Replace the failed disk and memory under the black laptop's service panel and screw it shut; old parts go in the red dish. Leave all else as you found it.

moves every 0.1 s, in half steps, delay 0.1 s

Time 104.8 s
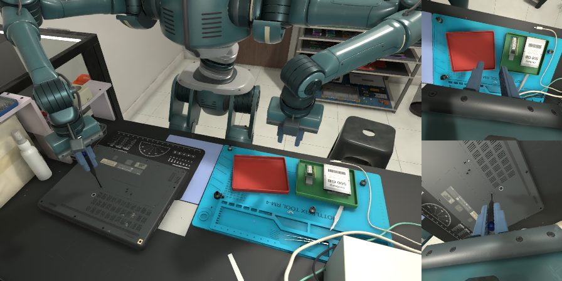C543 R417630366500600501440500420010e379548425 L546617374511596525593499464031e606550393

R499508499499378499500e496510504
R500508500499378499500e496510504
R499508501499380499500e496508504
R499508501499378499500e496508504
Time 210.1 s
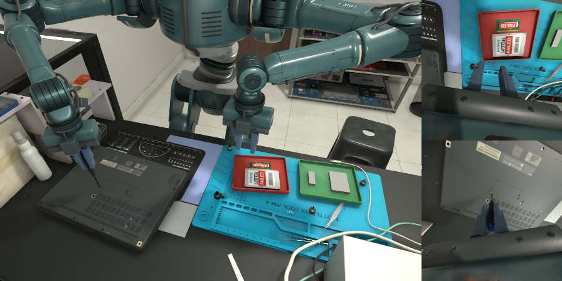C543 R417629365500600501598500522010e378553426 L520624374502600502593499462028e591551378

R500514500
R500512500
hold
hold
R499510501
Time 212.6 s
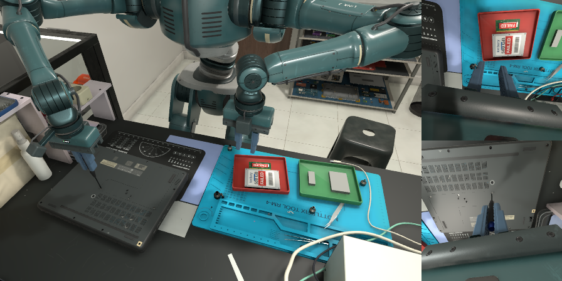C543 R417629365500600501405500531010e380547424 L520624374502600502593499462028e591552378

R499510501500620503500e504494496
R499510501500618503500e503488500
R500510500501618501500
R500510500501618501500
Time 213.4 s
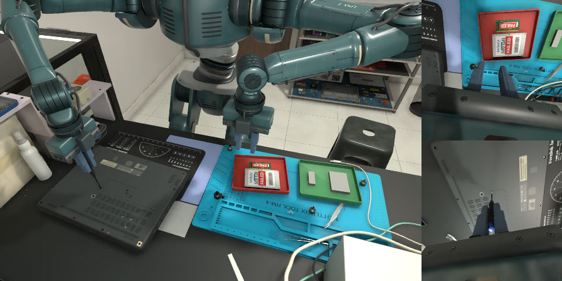C543 R417629364500600500545499589010e382543424 L520624374502600502593499462028e591552378

hold
hold
hold
R500502500
R500496500500492500500
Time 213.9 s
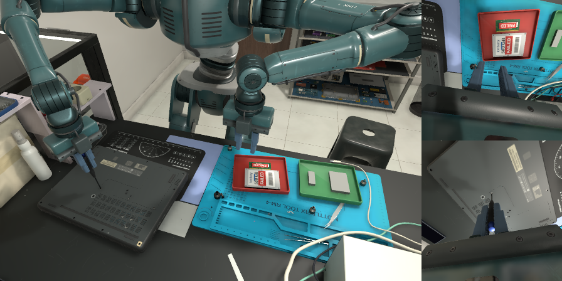C543 R417629364500600500563499577010e382542423 L520624374502600502593499462028e591552378

R500494500500452500500
R500494500499408499500
R499498501499386499500e496510501
R500500500499380499500
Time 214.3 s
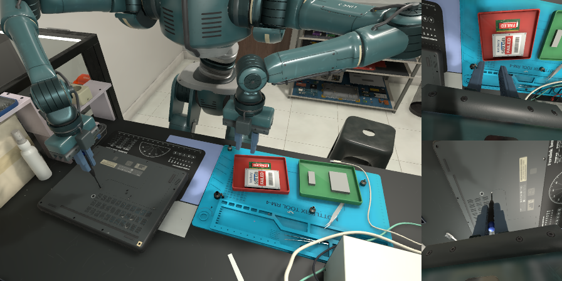C543 R417628364500600501523499597010e382543424 L520624374502600502593499462028e591552378

R500500500499380499500
R500500500499378499500
R500500500499378499500e499510499
R500502500499378499500
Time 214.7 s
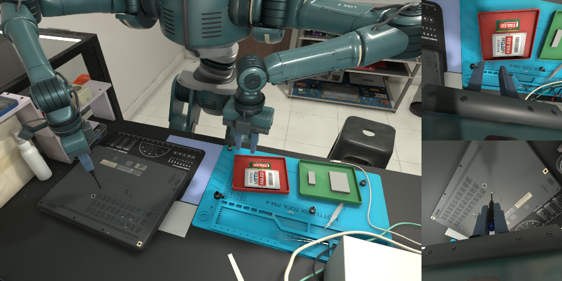C543 R417628365500600501431500572010e380546425 L520624374502600502593499462028e591552378

R500500500499380499500
R500500500499380499500
R500500500499380499500e499502501
R500500500499380499500
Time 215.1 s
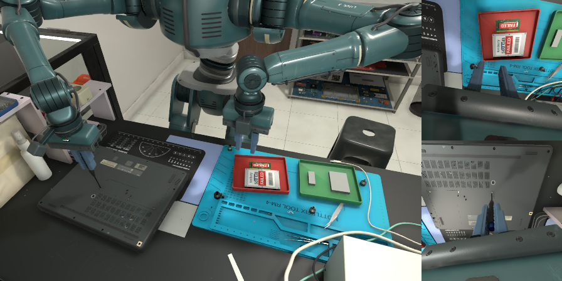C543 R417628364501600501400500503010e380548425 L520624374502600502593499462028e591552378

R500500500499380499500
R499502501499380499500
R500500500499378499500
R500500500499378499500
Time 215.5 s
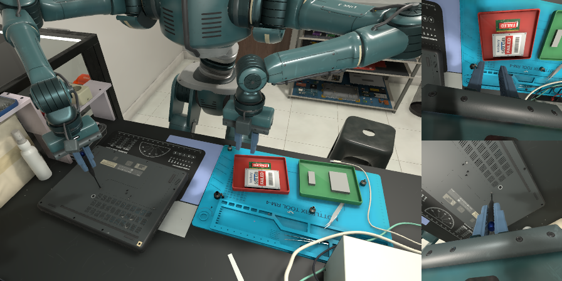C543 R417628365500600500443501418010e379550426 L520624374502600502593499462028e591552378

R500500500500380500500e500502500
R500500500500380500500
R501500499499380499500
R500500500500380497500
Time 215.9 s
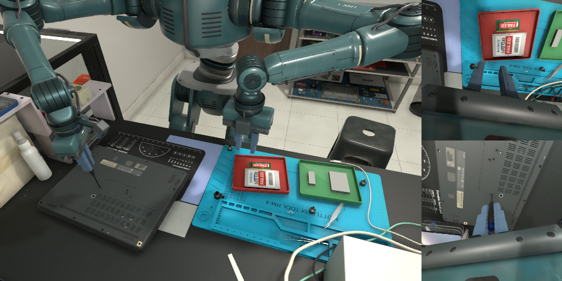C543 R417628364500600500528500404010e379551426 L520624374502600502593499462028e591552378

R500500500500380497500e500502500
R500500500499378499500
R500500500499378499500
R500500500499380499500
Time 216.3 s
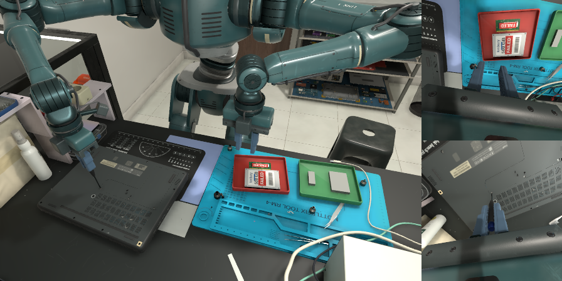C543 R417628365500600501592500461010e378552426 L520624374502600502593499462028e591552378

R500500500499380499500
R500500500499388499500e500500500
R500500500500428500500
R500500500500472500500
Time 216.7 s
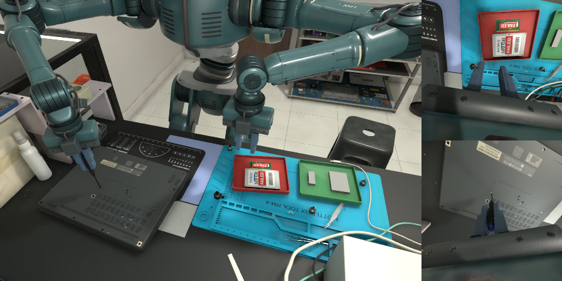C543 R417628365500600501594499533010e378553426 L520624374502600502593499462028e591552378

hold
hold
R500508500
R500514500500508500500
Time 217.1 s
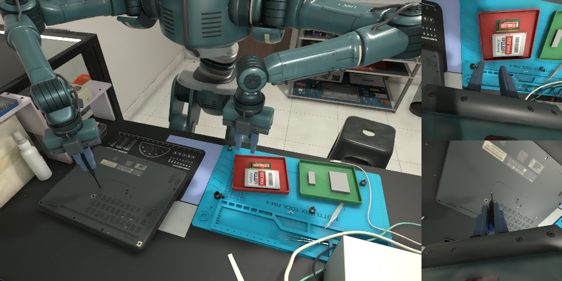C543 R417629365500600501594499535010e378553426 L520624374502600502593499462028e591552378

R500512500500550500500
R500508500501594501500
R500508500501616501500
R500508500501622501500e501498499
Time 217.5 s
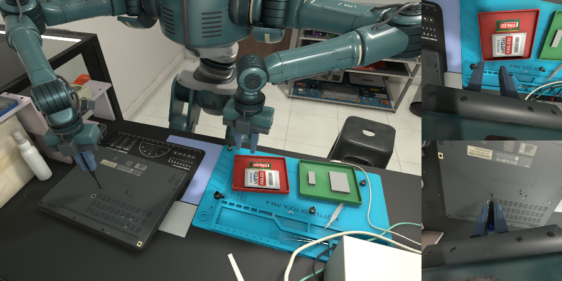C543 R417629364500600501598500481010e379553426 L520624374502600502593499462028e591552378

R500508500501624501500e503494497
R500508500501622501500e503494497
R500508500500622503500
R500508500500622503500
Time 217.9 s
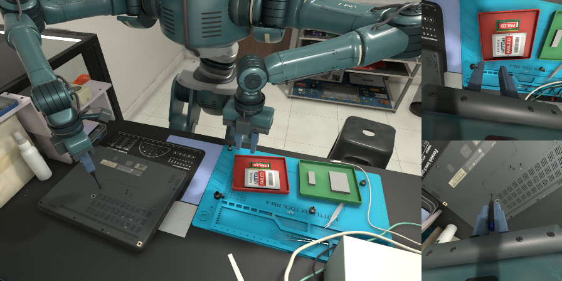C543 R417629364500600501556501417010e379552425 L520624374502600502593499462028e591552378

R500508500500622500500
R500508500500622500500
R500508500501622501500e504492496
R500508500501622501500
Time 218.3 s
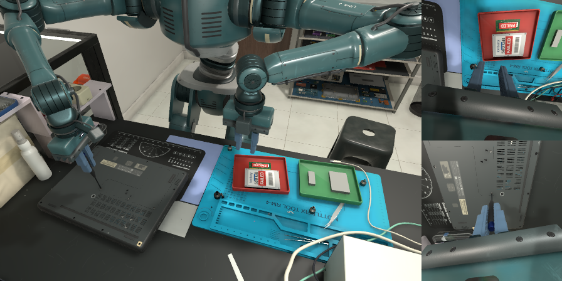C543 R417629365500600501461501408010e379551425 L520624374502600502593498462028e591552378

R500508500500622503500
R500508500500622503500
R500508500501624501500
R500508500501624501500
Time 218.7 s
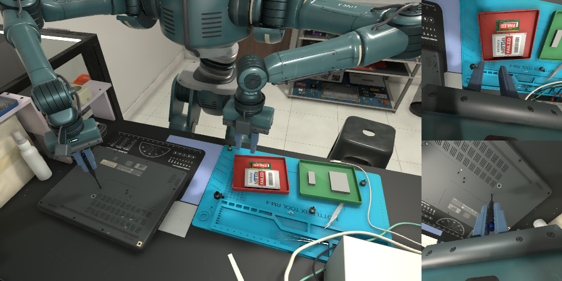C543 R417629365500600501404501473010e380550425 L520624374502600502593499462028e591552378

R500508500501622501500e504492496
R500508500501622501500e504492496
R500508500501622501500e504494496
R500508500501622501500e504494496
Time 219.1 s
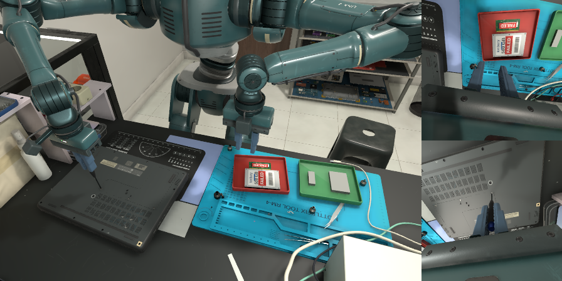C543 R417629364500600501418500557010e380548424 L520624374502600502593499462028e591552378

R500508500501622501500e504494496
R500508500501622501500e504494496
R500508500501622501500e504494496
R500508500501622501500e504488499
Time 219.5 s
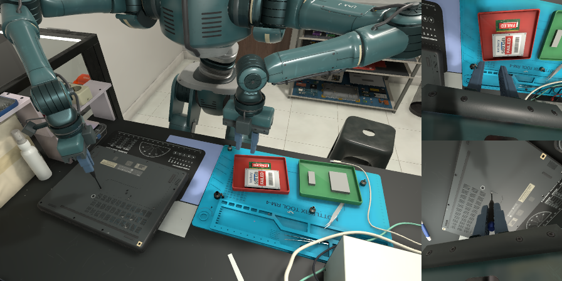C543 R417629364501600501481499598010e381546424 L520624374502600502593499462028e591552378

R500508500500624503500e506488497
R500506500501614501500
R500500500500572500500
R500494500500520500500
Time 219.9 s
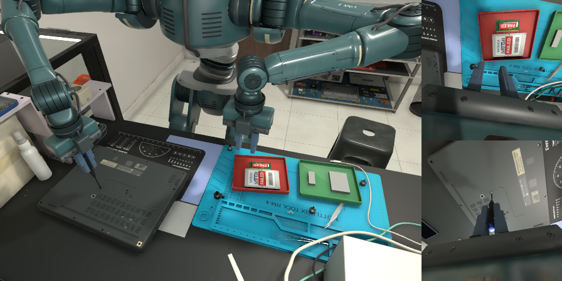C543 R417629364501600501562499579010e382543424 L520624374502600502593499462028e591552378

R500492500500458500500
R500494500499408499500
R500500500499384499500
R500500500499380499500
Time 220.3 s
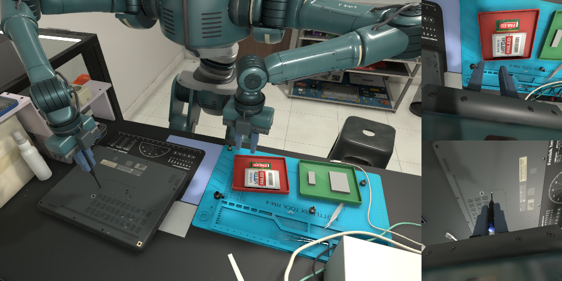C543 R417628364501600501523499597010e381544424 L520624374502600502593499462028e591552378

R500500500499380499500
R500500500499380499500e497504503
R500500500499380499500
R500500500499380499500
